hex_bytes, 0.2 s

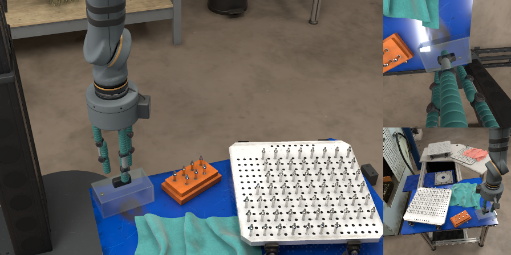R -146 807 879, 0 100 0, -55 1 -83, 40. Base. Camera 900, 0 62 78, 100 -1 0

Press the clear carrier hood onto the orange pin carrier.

7FF80A8B4800800800AFD800800800
